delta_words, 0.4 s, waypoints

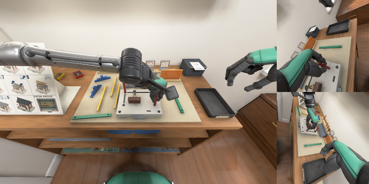R 330 202 223, -1 100 2, -77 -2 64, 31, tips 15 24 124, 24 69 125, 6 70 125, -10 40 66, -21 39 60. L 74 308 247, 3 100 0, -72 2 -69, 3, tips 14 -39 124, 24 -56 125, 6 -58 125, -10 -43 56, -22 -42 51. Base. Head 0 33. Camera 390, 0 73 68, 100 0 0

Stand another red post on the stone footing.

R right 0 open 1t500501500i500500500m500500500r500500499l500500500 L down 4 close 3t501491497i500505499m500506497r500501500l501500500 B500500500 E500500
